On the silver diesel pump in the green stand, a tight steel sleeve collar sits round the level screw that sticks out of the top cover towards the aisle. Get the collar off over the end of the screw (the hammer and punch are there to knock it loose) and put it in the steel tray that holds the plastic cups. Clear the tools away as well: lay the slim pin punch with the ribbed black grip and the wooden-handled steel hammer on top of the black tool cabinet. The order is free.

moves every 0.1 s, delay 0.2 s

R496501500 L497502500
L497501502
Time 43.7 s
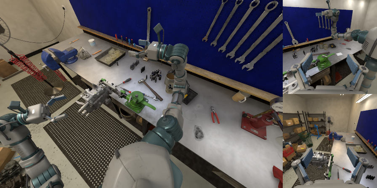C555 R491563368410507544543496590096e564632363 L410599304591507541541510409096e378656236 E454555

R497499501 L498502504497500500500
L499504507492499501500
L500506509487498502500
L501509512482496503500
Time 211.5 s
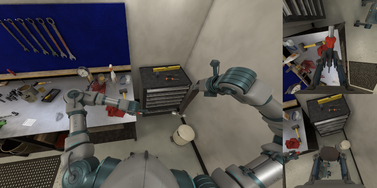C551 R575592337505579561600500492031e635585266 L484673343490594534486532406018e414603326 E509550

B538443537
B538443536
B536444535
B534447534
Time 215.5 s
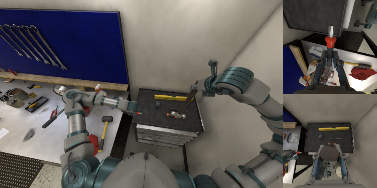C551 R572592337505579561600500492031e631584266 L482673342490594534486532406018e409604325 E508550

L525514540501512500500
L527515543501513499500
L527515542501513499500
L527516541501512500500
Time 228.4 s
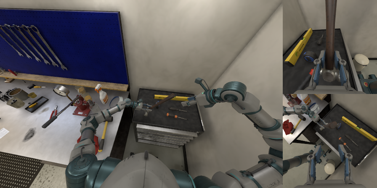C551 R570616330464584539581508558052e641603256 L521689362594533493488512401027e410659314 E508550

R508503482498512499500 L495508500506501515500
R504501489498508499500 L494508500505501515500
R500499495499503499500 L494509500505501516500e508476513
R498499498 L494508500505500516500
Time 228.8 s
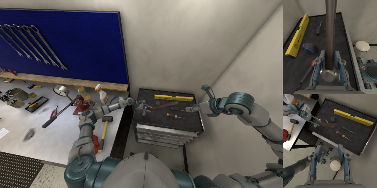C551 R575619321474586544593509537048e643604248 L520695363583556496484516403027e410650320 E508550

L494508500505500516500
L494508500505501516500
L495507499506501516500
L494507499506501516500
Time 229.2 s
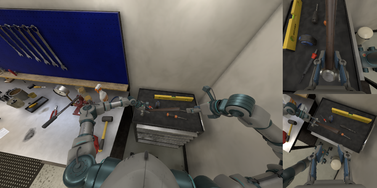C551 R575619320476587543594509534048e643604248 L518700363567575500479518404027e413640325 E508550

L494507499505501516500
L494507500505500516500
L494507500505500515500
L495506499505501513500
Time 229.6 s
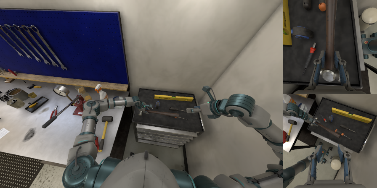C551 R575619320476587543594509534048e643604248 L516706363546588505473520406027e420634329 E508550

L495503499504501511500
L496500499502500507500
hold
hold
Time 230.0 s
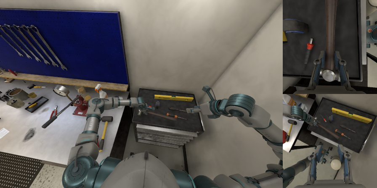C551 R575619320476587543594509534048e643604248 L514710364528595512468521408027e428630331 E508550

hold
hold
hold
R499497496 L499495498
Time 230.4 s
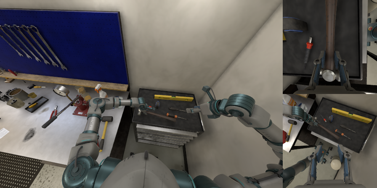C551 R575619320476587543594509534048e643604248 L514710364526596512468520408027e428630331 E508550

R499496495
L499495498
R498498497
hold
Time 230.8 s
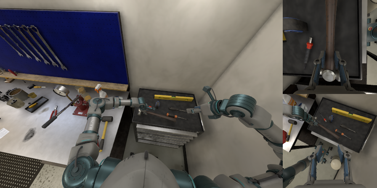C551 R575619320476587543594509534048e643604247 L514710364526596512468520408027e428630331 E508550

hold
L499502499
L498508499501500501500
L498514498501500502500
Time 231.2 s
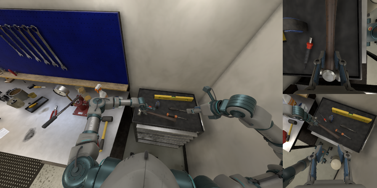C551 R575619319476587543594509534048e643604247 L514710364526596512468520408027e429630331 E508550

L498517498501500502500e509507500
L498515498e508507500
L498509499e506505500
L498505498
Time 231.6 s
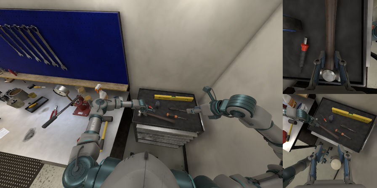C551 R575619319476587543594509534048e643604247 L514718364524596513467520408027e431633331 E508550

L498501498
L498501498
hold
hold
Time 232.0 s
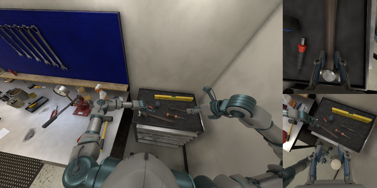C551 R575619320476587543594509534048e643604248 L514720364524596513467521408027e432634332 E508550

L498500498
L498498498500500501521
hold
hold
hold
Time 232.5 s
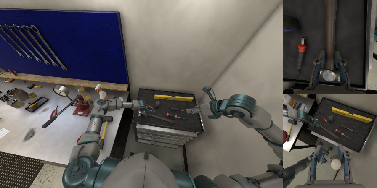C551 R575619320476587543594509534048e643604248 L514720364523596513467520408032e432634332 E508550

R498499499 L499496499
R496505502499503499500 L497488498
R493513505499507499500 L495478497
R490520507499511498500 L492467495
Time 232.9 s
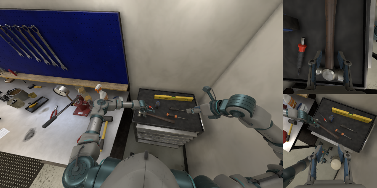C551 R575619320476587543594509534048e643604248 L514719364523597513467520408048e432634332 E508550

R488525509499514498500 L488460493500499500500
R487527510499515498500e494498521 L481458490501497500500
R488528510498515498497 L475459487502494500500
R488527510498514497497 L469461484502492500500
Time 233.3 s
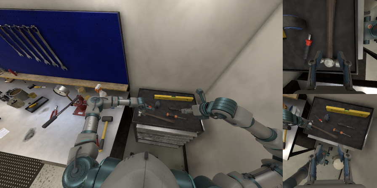C551 R571629324486588545598507517048e641604254 L510705362523596514468521408048e426627332 E508550

R488528510499514497500 L464463482503491501500
R488528510499515498500 L462465481503490501500
R488527510499515498500 L462465480503489501500e468479484
R488527510499515497500 L462465481503489501500e467479481
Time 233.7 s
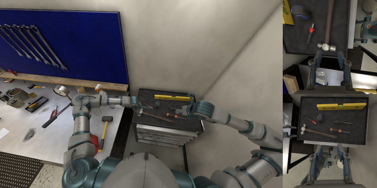C551 R567642329498590545600504496045e638604265 L497689355520596521479525406048e412617328 E508550

R488527509499514497500e481505532 L462465481502489501500
R490523508499512498500e485503525 L462466480502489501500
R493515506499509499500e487504519 L464465481503490501500
R496508502 L469471483502492501500
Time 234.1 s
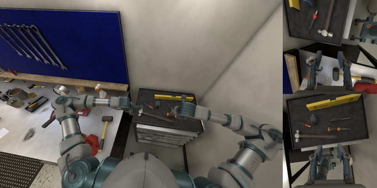C551 R562654333510590542597501474045e631606278 L481674347516595528494529405048e397608319 E508550

L477478487501493501500
L488488493
L496495497
hold
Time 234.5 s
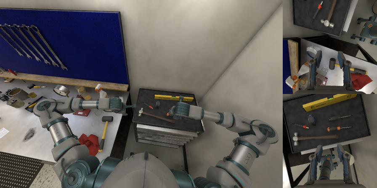C551 R561658335513591540595500469045e629608283 L470664341512594533505533406048e386604309 E508550

R501499499
hold
hold
R501499498 L501499499
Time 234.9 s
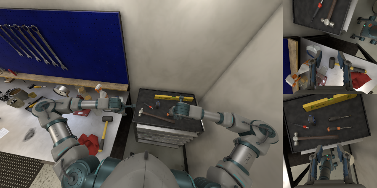C551 R561658335513591540595500469045e629608283 L469663341511594533505532405048e385604308 E508550

R502499498 L502500499
R502499499
L501500499
hold
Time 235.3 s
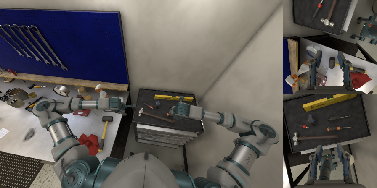C551 R562658335513591540595500469045e629608283 L470664341511594533505532405048e386604309 E508550

hold
B499500500
B494500500
B485501501
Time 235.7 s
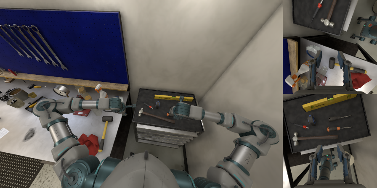C551 R562658335513591540595500469045e629608282 L470664341511594533505532405048e386604309 E508550

B476502501
B467502501
B459502502
B451503502
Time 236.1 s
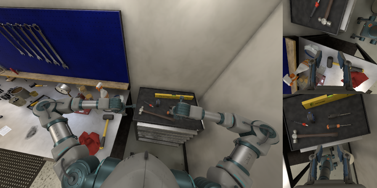C551 R561658334513591540595500469045e629608282 L470664340511594532505532405048e385604309 E508550

B444503502
B439503502
B435503503
B432504503
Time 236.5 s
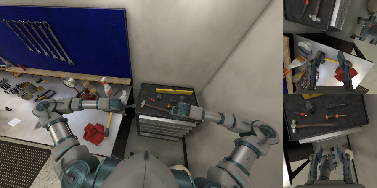C551 R562658334513591540595500469045e630608285 L470664341511594533505532405048e386604311 E508550

B430504503
B430504503
B431504503
B433504502
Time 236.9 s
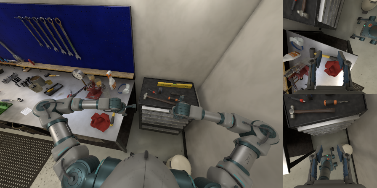C551 R562658335513591540595500469045e630608286 L470664341511594533505532405048e386604313 E508550

B436503502
B441503502
B447503502
B454503502
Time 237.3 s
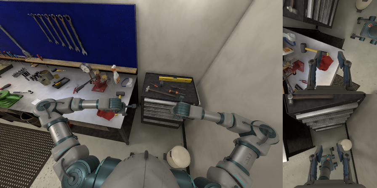C551 R562658335513591540595500469045e630608286 L470664342511594533505532406048e387604313 E508550

B462502502
B470502502
B479501501
L501499501 B488501500
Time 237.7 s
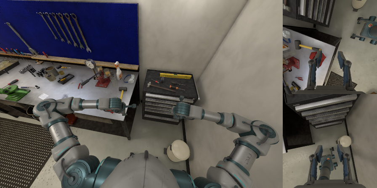C551 R562658336513590541595500469045e630608285 L470664342511594533505533406048e387604312 E508550

hold
B501504501
B502508503
B502514505
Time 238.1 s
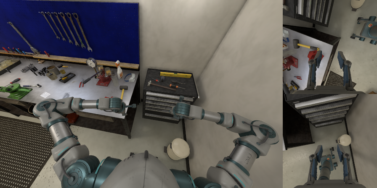C551 R562658336513591540595500469045e629608283 L470664342511594533505532406048e386604310 E508550

B503518506
B504523507
B504528509
B504532511
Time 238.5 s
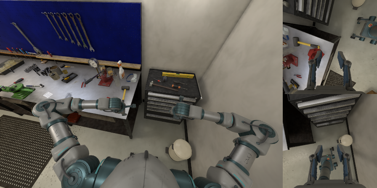C551 R560658335513591540595501469045e627608283 L468664342511594533504533406048e384604309 E508550

B505536512
B505540513
B506544514
B506548516
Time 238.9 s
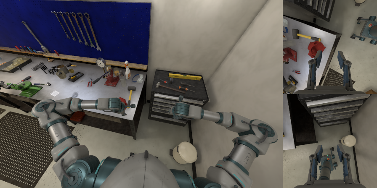C551 R560658335513591540595500469045e629608282 L468664342511594533505532405048e385604308 E508550

B507552517
B507555518
B507558519
B507562521
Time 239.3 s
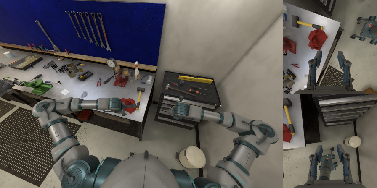C551 R560658335513591540595500469045e629608282 L468664342511594533505532406048e386604309 E508550

B508565521
B508566522
B508568523
B509571523
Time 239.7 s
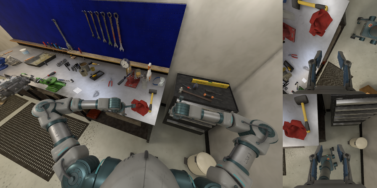C551 R560658335513591540595500469045e630608281 L469664341511594533505532406048e387604308 E508550

B509572523
B509573524
B509574525
B509575525
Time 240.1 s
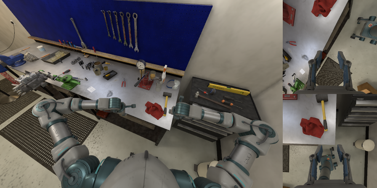C551 R561658335513591540595500469045e632608280 L469664341511594533505532405048e389604308 E508550

B509576525
B509576525
B509575525
B509574525
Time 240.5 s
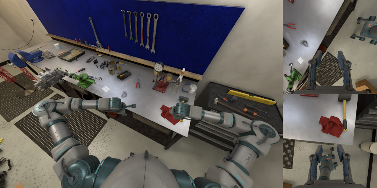C551 R561658335513591540595500469045e632608280 L469664341511594533505532405048e389604309 E508550

B509574524
B509573523
B508571523
B508569523
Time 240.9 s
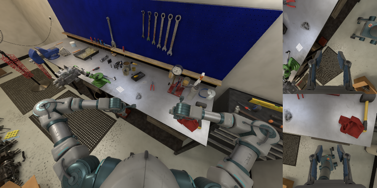C551 R562658335513591540595500469045e633608280 L470664341511594533505532405048e390604309 E508550

B508567523
B508565522
B508563520
B508560519
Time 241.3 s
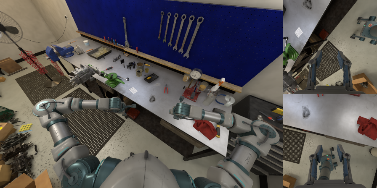C551 R562658335513591540595500469045e633608280 L470664341511594533505532405048e390604309 E508550

B507556519
B506552518
B506549516
B506546515
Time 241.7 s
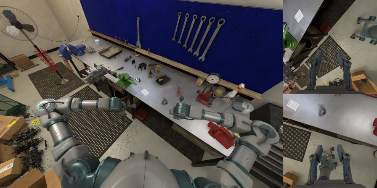C551 R562658335513591540595500469045e633608280 L470664341511594533505532405048e390604308 E508550

B506542514
B505537512
B504533511
B504529510
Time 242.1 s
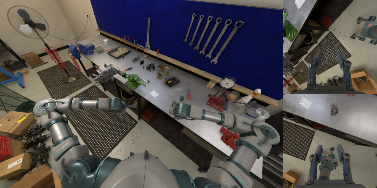C551 R563658335513591540595500469045e633608281 L471664341511594533505532405048e390604309 E508550

B504525508
B503520506
B502515505
B501510504
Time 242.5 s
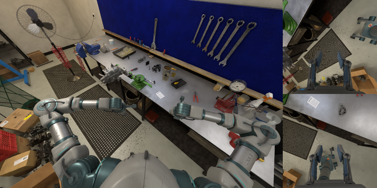C551 R563658335513591540595500469045e632608281 L471664341511594533505532405048e389604309 E508550

hold
B500502500
B501504499
B503509498
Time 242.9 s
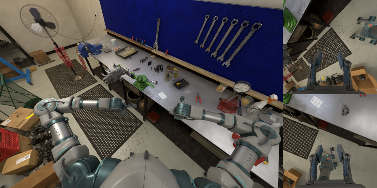C551 R563658335513591540595500469045e632608281 L472664341511594533505532405048e389604309 E509550

B504514497
B505519497
B506523496
B507527495
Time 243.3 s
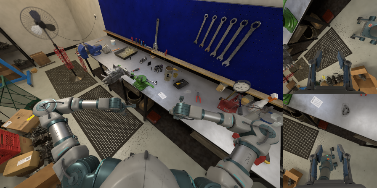C551 R560658335513591540595501469045e627608283 L469664342511594533504532406048e384604309 E508550

B509531494
B510535493
B511539492
B512542491
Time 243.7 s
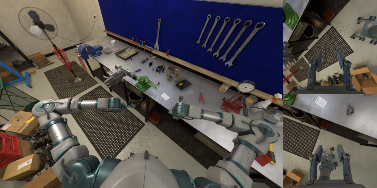C551 R560658335513591540595500469045e628608284 L468664342511594533505532406048e385604308 E508550

B514546491
B514550491
B515554490
B516557489
